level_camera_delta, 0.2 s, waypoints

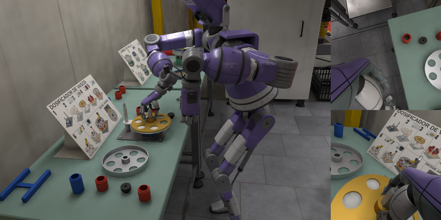R -121 623 1216, 0 99 -16, -100 -2 -9, 25, tips 15 26 124, 23 66 125, 5 67 125, -10 43 56. L 30 451 902, -15 70 70, -7 -71 70, 30, tips 15 -24 124, 21 -70 126, 4 -69 126, -13 -70 121. Base. Camera 713, -3 43 90, 100 8 0

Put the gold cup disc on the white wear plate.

R501502501500500500485t500508498i500495499m501496499r500500500 L500500500500500500501t500501500i500499500m500500500r500499500 B500500500
